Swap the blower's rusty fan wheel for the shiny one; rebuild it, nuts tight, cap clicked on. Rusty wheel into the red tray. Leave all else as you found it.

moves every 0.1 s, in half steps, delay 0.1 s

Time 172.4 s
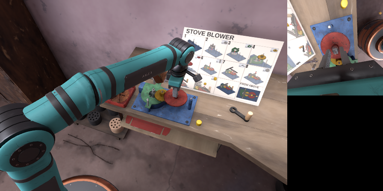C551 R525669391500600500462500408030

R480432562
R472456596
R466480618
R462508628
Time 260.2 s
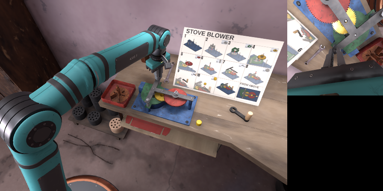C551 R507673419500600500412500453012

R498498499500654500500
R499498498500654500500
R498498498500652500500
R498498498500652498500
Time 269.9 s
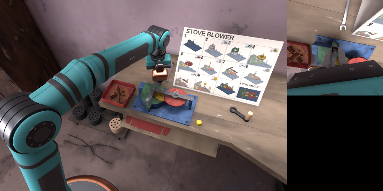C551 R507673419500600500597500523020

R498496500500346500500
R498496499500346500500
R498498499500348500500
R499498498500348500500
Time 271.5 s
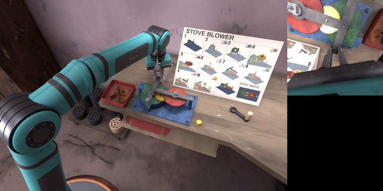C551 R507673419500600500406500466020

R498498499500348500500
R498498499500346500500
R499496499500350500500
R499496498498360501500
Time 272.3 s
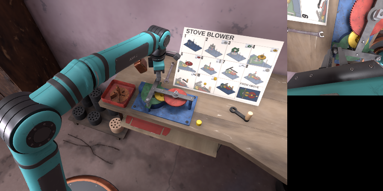C551 R507673419500600500508500400013

hold
hold
R498498498500520500500
R498498498500562500500
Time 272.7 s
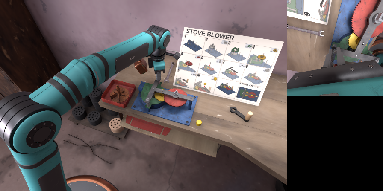C551 R507673419500600500509500400012

R498498498500606500500
R498498498500634500500
R500498498500646500500
R499498498500650500500
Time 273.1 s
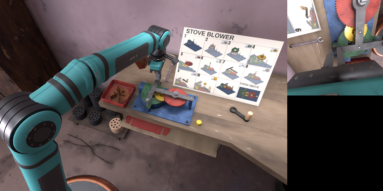C551 R507673419500600500450500413012

R499498498500652500500
R499498498500654500500
R498498499501654498500
R499498497501652498500
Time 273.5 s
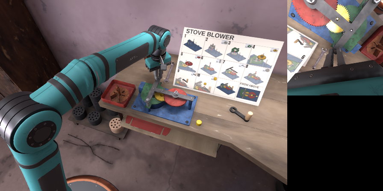C551 R507673419500600500403500476012

R499498498500652498500
R498498498500652500500
R498498498500654500500
R499498498500654500500
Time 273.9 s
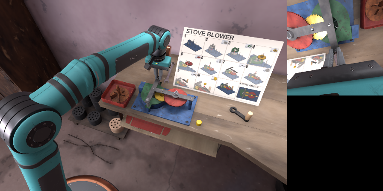C551 R507673419500600500416500554012

R499498498500652500500
R499498499500652500500
R498498499500652500500
R498498499500654500500
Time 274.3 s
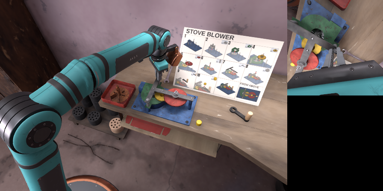C551 R507673419500600500481500598012

R498498498500654500500
R498498498500652500500
R498498498500646500500
R497498499500636500500
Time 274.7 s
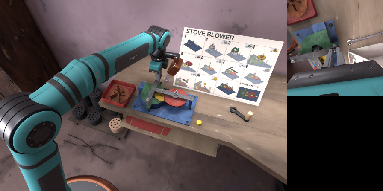C551 R507673419500600500557500582012

R497498500500606500500
R499498499500566500500
hold
R498498499
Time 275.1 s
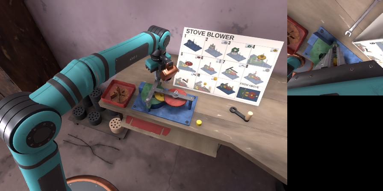C551 R507673419500600500587500549012

hold
hold
R498498499500510500500
R498498499500548500500
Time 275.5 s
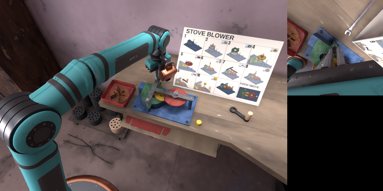C551 R507673419500600500588500547012

R498498499500588500500
R498498499500588500500
R498498499500562500500
hold
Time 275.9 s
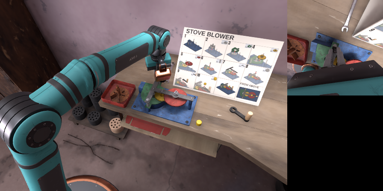C551 R507673419500600500599500510012

hold
hold
hold
R498498500500502500512
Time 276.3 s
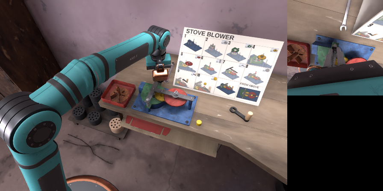C551 R507673419500600500600500506012

hold
hold
hold
R500496498
R500474498
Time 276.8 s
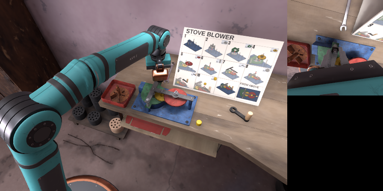C551 R507673419500600500600500505024

R502446502502502500540
R509418524502510500540
R517404553500518500540
R527406585500526500526
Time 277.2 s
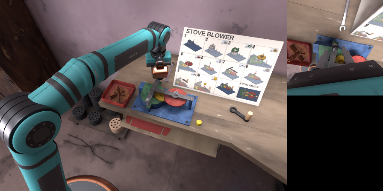C551 R507666421500600500600500503065

R534412607500532500500
R538420617500538500500
R540428622500540500500
R538442621500540500500
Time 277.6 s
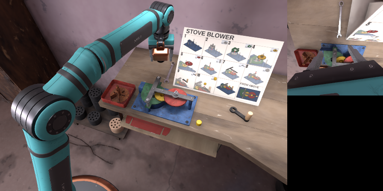C551 R513652436500600500599500486080

R535458612500536500500
R527494582502526500500
R516532552502516499500
R507568523
